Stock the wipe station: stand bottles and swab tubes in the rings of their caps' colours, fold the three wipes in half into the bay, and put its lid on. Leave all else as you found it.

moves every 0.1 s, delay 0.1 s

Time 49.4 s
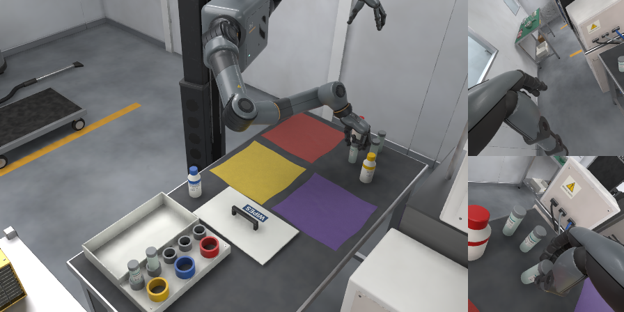C539 R605746559498600499591501458025t517526623i525567624m506568624r487540567e502692528 L627674664500600500409500541096t517513622i529394623m506393625r482393621e560632754

Rt501509498r500500497
Rt501509498i499493499m500496499r500500497
Rt501510497m500495498r500500497
Rr500500497
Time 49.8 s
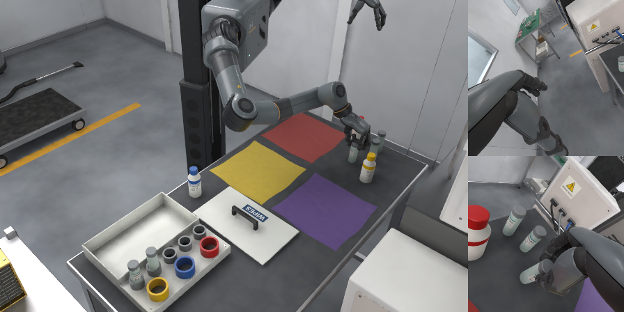C539 R605746559498600499591501458021t517528623i525566625m506566624r487540563e502692528 L627674664500600500409500541096t517513622i529394623m506393625r482393621e560632754

hold
Rt501509498m500496499r500501497
Rt500507499i500495499m500497500
R500498500r500501498
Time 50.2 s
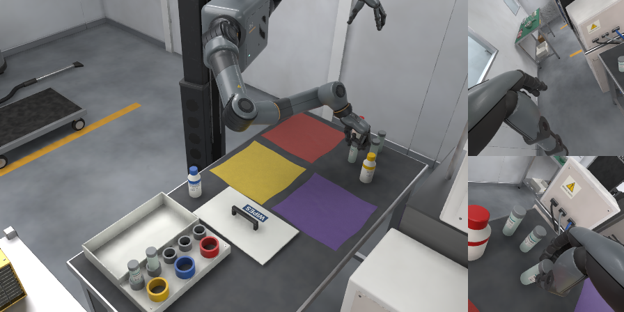C539 R605746559498600499591501458021t517528623i525566625m506566624r487541558e502692528 L627674664500600500409500541096t517513622i529394623m506393625r482393621e560632754

R499490500r500501498
R499481500r500501499
R499470500e500485493
R499461500
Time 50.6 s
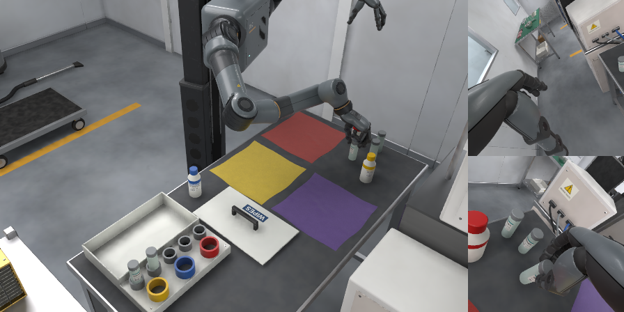C539 R605742559498600499591501458021t516528623i525565625m506566624r486542557e502690528 L627674663500600500409500541096t517513622i529394623m506393625r482393621e560632754

R497455497
R493455493500500500500
R485461484500502500500
R477471475500505500500
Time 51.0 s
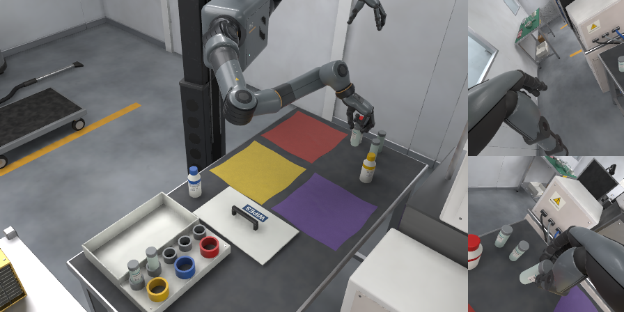C539 R603722557499600499591501458021t516528624i525565625m506566625r486542557e500680523 L627674664500600500409500541096t517513622i529394623m506393625r482393621e560632754

R471484468500508500500t502508498e465477490
R468493465501508500500t502509497i500494498m500496498e459474492
R467498463501508500500t502508498i500495498m500497498
R468499463500508500500m500497499
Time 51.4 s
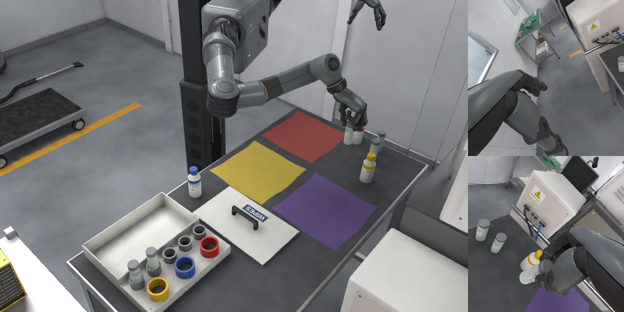C539 R592716545499600500586501450021t517528623i525565625m506565624r486542557e487672520 L627674663500600500409500541096t517513622i529394623m506393625r482393621e560632754

R468499463499508500500
R467499464500508500500
R467499463500508500500
R468499464500508500500
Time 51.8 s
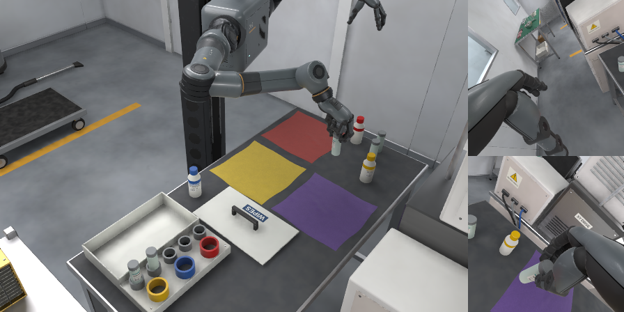C539 R576716527500600500579500438021t517528623i525565624m506565624r486542557e466653523 L627674663500600500409500541096t517513622i529394623m506393625r482393621e560632754

R468499464500508501500
R468499463500508501500t500509498
R468499463500508500500e492449525
R467499463500508500500e494460524
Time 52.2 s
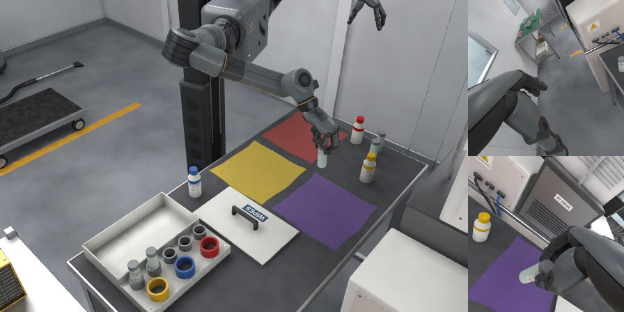C539 R562715511499600500571501429021t517528623i525565624m506565624r486542557e460629532 L627674664500600500409500541096t517513622i529394623m506393625r482393621e560632754

R466499463500508500500t501509498e495470521
R465500464500508500500t501510498i500494499m500496499
R465500465500508500500t501511498
R464500466500509500500m500495498
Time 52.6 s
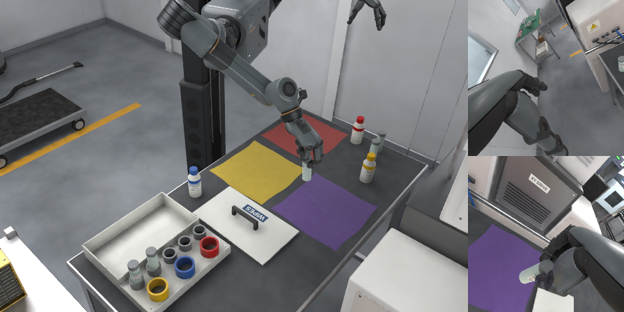C539 R549715497500600500563500422021t517528623i525565624m506565624r486542557e459620539 L627674664500600500409500541096t517513622i529394623m506393625r482393621e560632754

R463500467500509500500t501509498m500496498
R462500468500509500500t501510497i499493498m500495498
R462500469500509500500t501509498i500494499m500496499
R461500470499508500500t501508498m500497499
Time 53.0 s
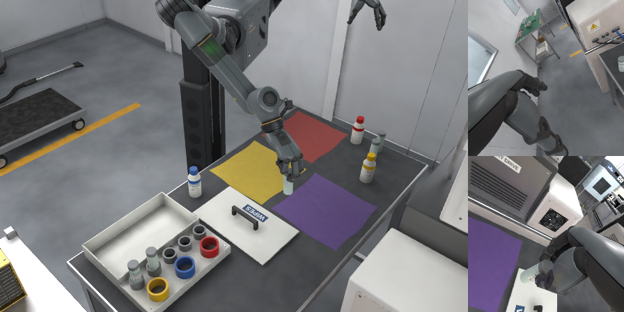C539 R533715482500600500552500414021t517528623i525565625m506565624r486542557e458615544 L627674664500600500409500541096t517513622i529394623m506393625r482393621e560632754

R460500471499507500500t501510498m500496499
R460501473500507500500t501508498
R458501474500507501500t501507499i500495499m500497499
R457501475500506501500t501508498i500495498
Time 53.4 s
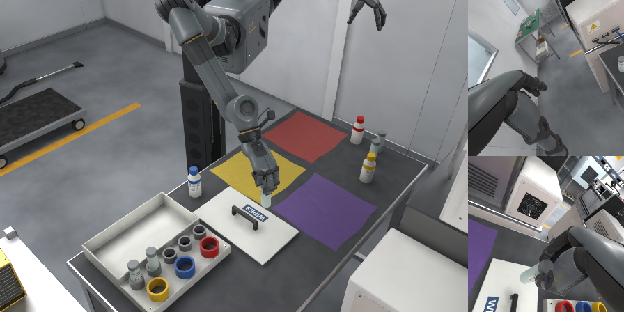C539 R513715468501600500540500409021t517528623i525565625m506565624r486542557e457613546 L627674663500600500409500541096t517513622i529394623m506393625r482393621e560632754

R457501476500506501500t502510498i500494498m500496498
R456502478500507500500t502511497
R455502480500507500500
R455502481500507501500t501511497
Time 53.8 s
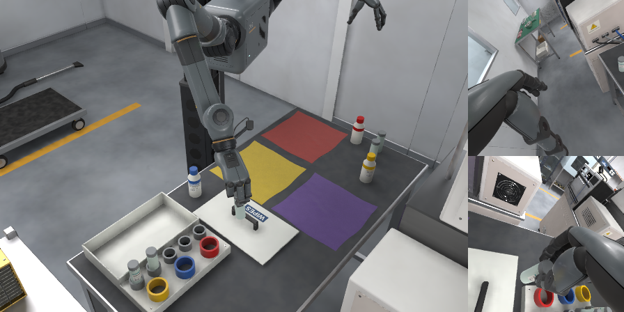C539 R494715459500600500531500405021t517528623i525565625m506565624r486542557e458612546 L627674663500600500409500541096t517513622i529394623m506393625r482393621e560632754

R454502482500507501500
R454502483500507500500
R454502482500507500500
R453503482500507501500
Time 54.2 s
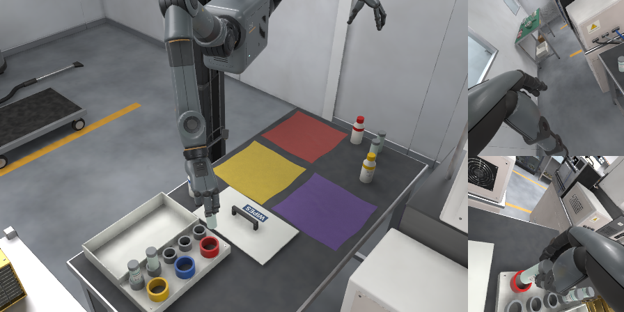C539 R477716452500600500523500403021t517528623i525565625m506565624r486542557e460613545 L627674664500600500409500541096t517513622i529394623m506393625r482393621e560632754

R455504483500508501500
R458506484499509500500
R465514487499506500500
R476521490t501509498
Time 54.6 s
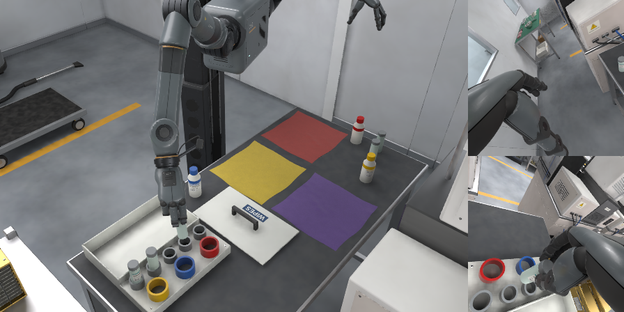C539 R457718444499600500511500401021t517528623i525565625m506565624r486542557e462617540 L627674663500600500409500541096t517513622i529394623m506393625r482393621e560632754

R487522494t501511498
R495518497
R500509499t501509498m500497499
Rt501507498i500495499m500498499
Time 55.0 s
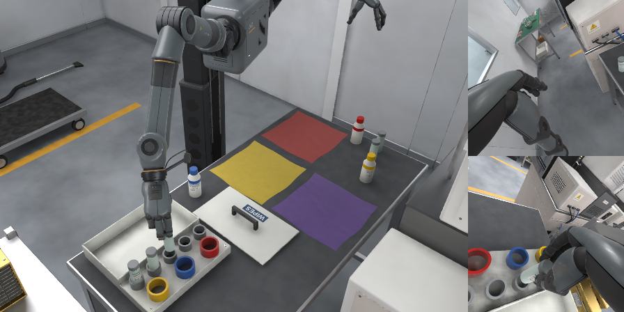C539 R450726442499600500510500400021t517528624i525565625m506565624r486542557e458624536 L627674663500600500409500541096t517513622i529394623m506393625r482393621e560632754

hold
hold
R500502500501500501500
R500504500501500502500
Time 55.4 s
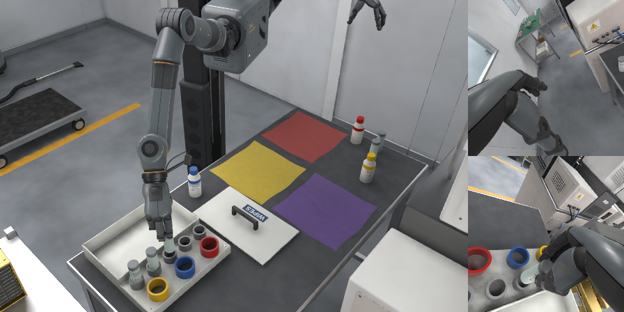C539 R450727442499600500510500400021t517528623i525565625m506565624r486542557e458625536 L627674664500600500409500541096t517513622i529394623m506393625r482393621e560632754

R500505500501500502500
R501505501501500502500
R500505501501500503500
R500504501501500502500
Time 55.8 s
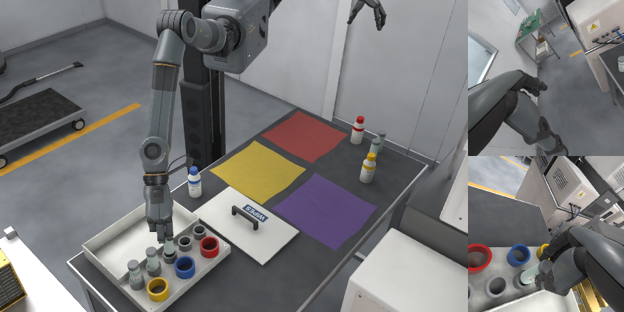C539 R451729442495600501510502400021t517528623i525565625m506565624r486542557e458626535 L627674663500600500409500541096t517513622i529394623m506393625r482393621e560632754

R500502500
hold
hold
hold
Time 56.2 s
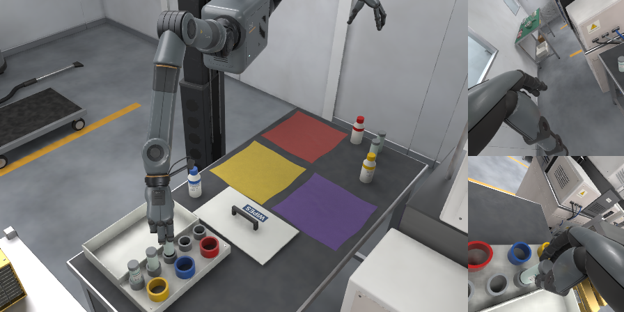C539 R450730442494600502510503401021t517528623i525565625m506565624r486542557e458626535 L627674663500600500409500541096t517513622i529394623m506393625r482393621e560632754

R500501500
R501503499
R501505499
R501505500
R500505500
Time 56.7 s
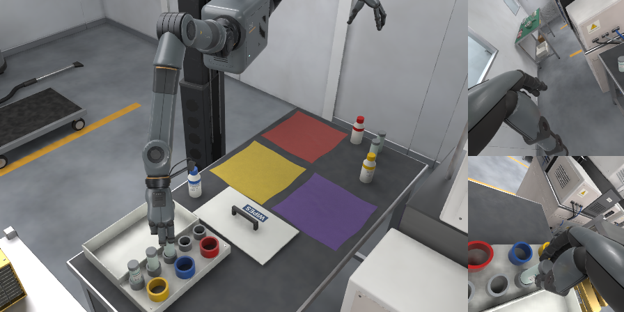C539 R451732442494600502510503401021t517528623i525565625m506565624r486542557e458627534 L627674663500600500409500541096t517513622i529394623m506393625r482393621e560632754

R500505500
R499505500
R500505500
R500505500
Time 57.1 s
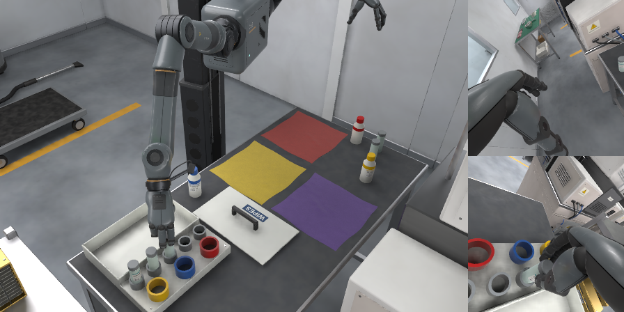C539 R451734442494600502510503401021t517528623i525565625m506565624r486542557e457629534 L627674664500600500409500541096t517513622i529394623m506393625r482393621e560632754

R500506500
R500505500
R501505500
R499504500
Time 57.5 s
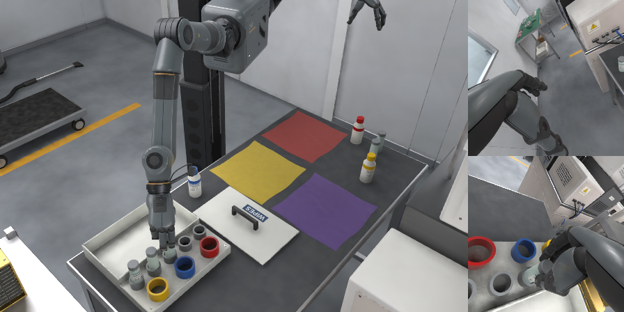C539 R451736442494600502510503401021t517528623i525565625m506565624r486542557e456630533 L627674663500600500409500541096t517513622i529394623m506393625r482393621e560632754

R499505499
R500504499
R500500500t500508498
Rt500509498i500494498m500497500
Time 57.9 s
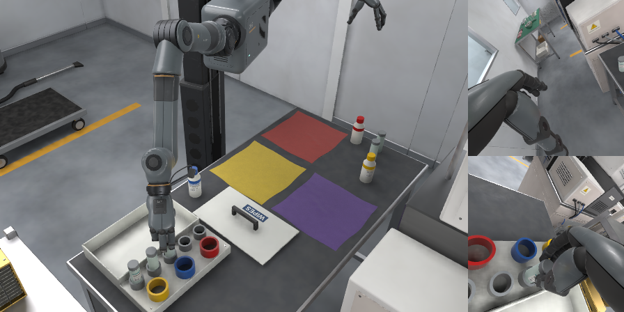C539 R451737442494600502510503401021t517528623i525565625m506565623r486542557e455632533 L627674664500600500409500541096t517513622i529394623m506393625r482393621e560632754

R500500500
hold
hold
hold
Rt501508499i500496499
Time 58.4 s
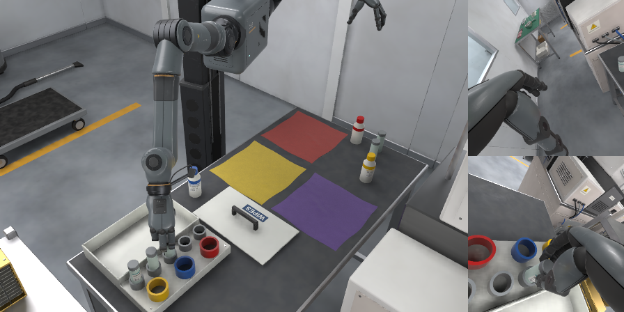C539 R451737442494600502510503401021t516528623i525565624m506565624r486542557e456631533 L627674664500600500409500541096t517513622i529394623m506393625r482393621e560632754

Rt501503500i500498500m500499500
Rt500499500i500501500m500501500
Ri500501500
Rt500499500i500502500m500502500
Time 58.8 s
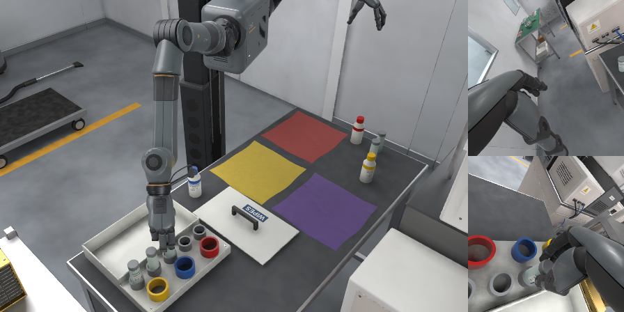C539 R451737442494600502510503401023t516527624i525566625m506566624r486542557e456631533 L627674664500600500409500541096t517513622i529394623m506393625r482393621e560632754

Rt500498500i500502500m500503500
Rt500496500i500505500m500505500
Rt500492500i501509500m500508500r500499505
Rm500507500
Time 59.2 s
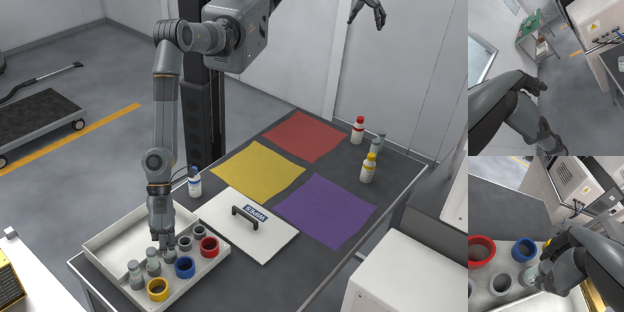C539 R451737442494600502510503401028t516524624i525569625m506569624r486542557e456631533 L627674663500600500409500541096t517513622i529394623m506393625r482393621e560632754

Rr500499505
Rt501498500r500499505
Rr500499505
hold
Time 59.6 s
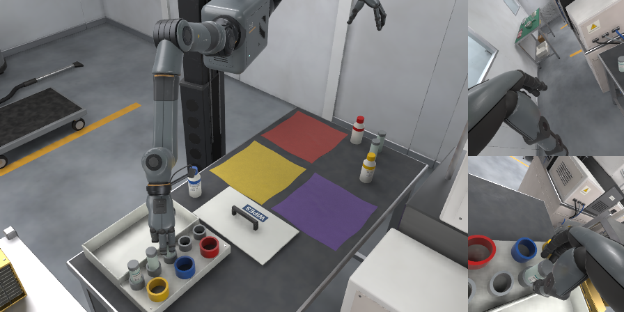C539 R451737442494600502510503401042t517518624i526576625m506576624r487541564e456631533 L627674663500600500409500541096t517513622i529394623m506393625r482393621e560632754

hold
R500490500t500498500i500501500m500501500
R500479501t500497500i500503500m500503500
R500468501
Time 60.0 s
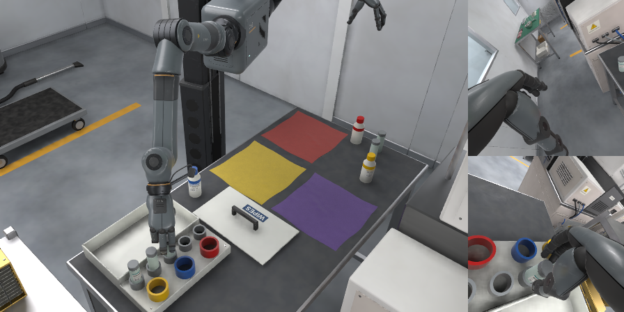C539 R451734441494600502510503400044t517517624i526577625m506577624r487540567e457628534 L627674663500600500409500541096t517513622i529394623m506393625r482393621e560632754

R503463503
R515464506501498500500
R527469509501496499500
R538482512500494499500
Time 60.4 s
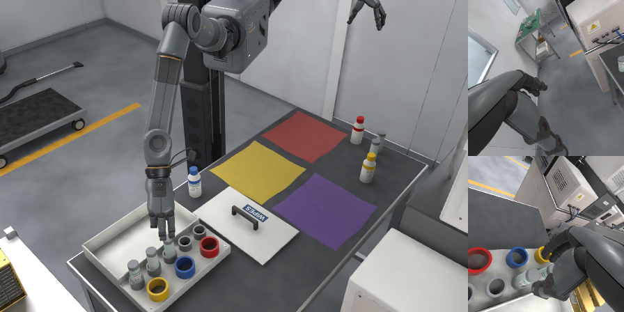C539 R453721442494600502511503401048t517515624i526579625m506579624r487540567e463620537 L627674664500600500409500541096t517513622i529394623m506393625r482393621e560632754

R544494514500492499500
R547500515500491499500
R547501514500491498500
R547501514500492498500
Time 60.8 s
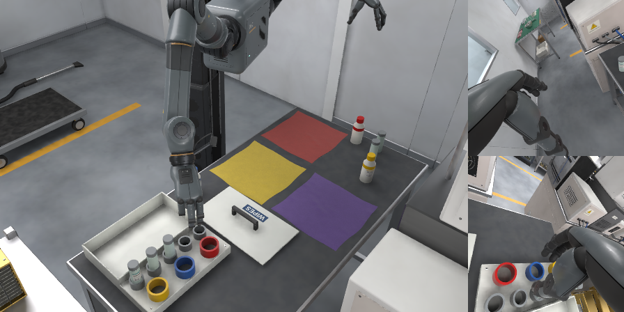C539 R474717449495600501523502403048t517515624i526579625m506579624r487540567e464613542 L627674664500600500409500541096t517513622i529394623m506393625r482393621e560632754

R548501515500492499500
R548501516500492499500
R547502517500492498500
R546502519500492498500
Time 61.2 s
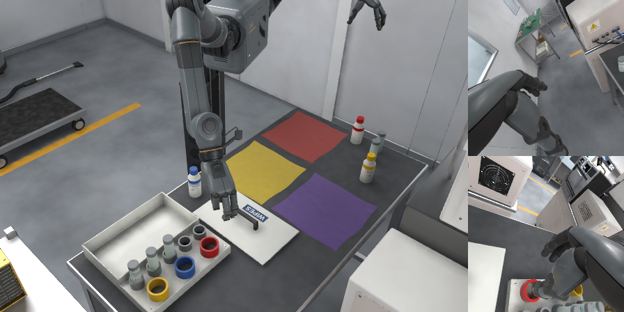C539 R492717454497600501533502406048t517515624i526579625m506579624r487540567e464613543 L627674664500600500409500541096t517513622i529394623m506393625r482393621e560632754

R545501520500492499500
R544501521499493499500
R544501523499493499500
R544500525500493498500
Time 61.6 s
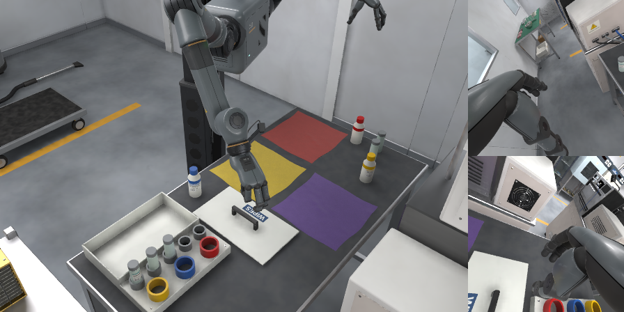C539 R512718463498600500544501410048t517515624i526579625m506579624r487540567e462614543 L627674663500600500409500541096t517513622i529394623m506393625r482393621e560632754

R543501526500493499500
R542501528500492499500
R540501529500492500500
R539501529500492500500
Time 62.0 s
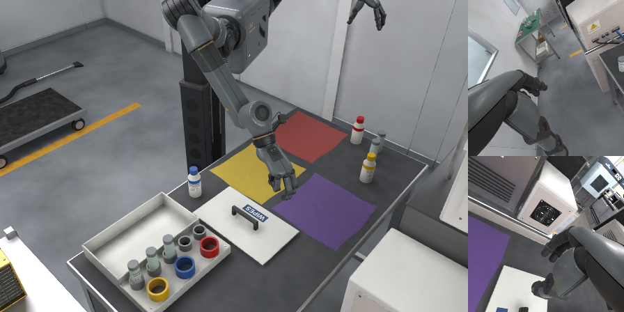C539 R533719475500600499555500416048t517515624i526579625m506579624r487540567e462617540 L627674663500600500409500541096t517513622i529394623m506393625r482393621e560632754

R539501531500492500500
R539500532500492500500
R538500532500492500500
R537501533500492500500
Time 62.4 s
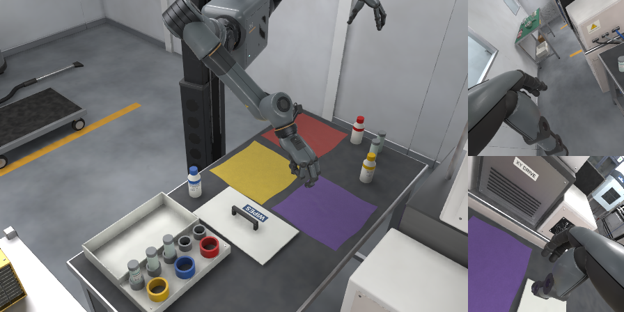C539 R550719489499600499564500423048t517515624i526579625m506579624r487540567e463624535 L627674664500600500409500541096t517513622i529394623m506393625r482393621e560632754

R536501534500493500500
R535500533500494499500
R533500532500494499500
R534500534500494500500
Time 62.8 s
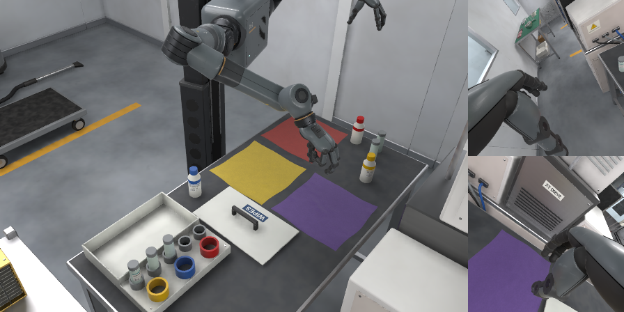C539 R564720502499600500571501430048t517515624i526579625m506579624r487540567e461640527 L627674664500600500409500541096t517513622i529394623m506393625r482393621e560632754

R536501536500493500500
R537501537500493500500
R536501537500493500500
R535501536500493500500
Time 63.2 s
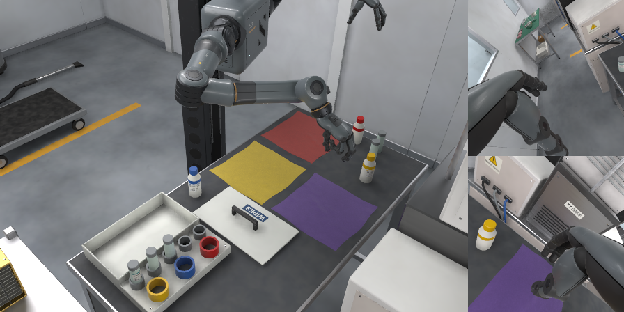C539 R579720517499600500578501437048t517515624i526579625m506579624r487540567e469668522 L627674663500600500409500541096t517513622i529394623m506393625r482393621e560632754

R534501535500493500500
R535501535501493500500
R536501535500493500500
R535501536500494500500
